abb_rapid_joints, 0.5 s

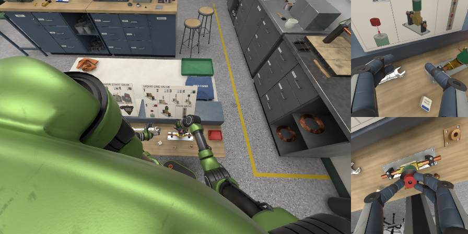R joints -43 11 76 36 -69 112, 394 148 931, 0 -2 -100, 22 -98 2, 17, tips 0 -18 144, 12 17 146, -12 16 146. L joints 74 -23 93 54 -105 -7, 318 345 931, 82 1 -58, 2 -100 0, 65, tips 0 42 145, 12 -41 147, -12 -40 146. Torso joints 832. Base. Head 29 63. Camera 87 32 1818, 40 22 -89, 48 -88 0
T_ROB_R: MoveAbsJ [-42.6,10.8,75.9,36.0,-69.2,112.2], vmax, fine, tool0;
T_ROB_R: g_MoveTo 17.2;
T_ROB_R: Set_thumb [0.0,-18.0,144.1];
T_ROB_R: Set_index [11.5,17.0,145.9];
T_ROB_R: Set_middle [-11.5,15.5,145.9];
T_ROB_L: MoveAbsJ [74.3,-22.7,92.6,54.3,-104.9,-7.4], vmax, fine, tool0;
T_ROB_L: g_MoveTo 65.1;
T_ROB_L: Set_thumb [0.0,41.5,145.1];
T_ROB_L: Set_index [11.5,-40.9,146.8];
T_ROB_L: Set_middle [-11.5,-40.5,146.3];
Set_torso [832.1];
Set_base [0.0,0.0,0.0];
Set_head [28.5,63.1];

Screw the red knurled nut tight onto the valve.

T_ROB_R: MoveAbsJ [-46.2,6.3,81.5,19.3,-51.9,148.8], vmax, fine, tool0;
T_ROB_R: g_MoveTo 18.8;
T_ROB_R: Set_thumb [0.0,-19.8,144.3];
T_ROB_R: Set_index [11.5,18.8,146.2];
T_ROB_R: Set_middle [-11.5,17.3,146.1];
T_ROB_L: g_MoveTo 65.9;
T_ROB_L: Set_thumb [0.0,41.7,144.9];
T_ROB_L: Set_index [11.5,-41.4,146.8];
T_ROB_L: Set_middle [-11.5,-40.8,146.4];
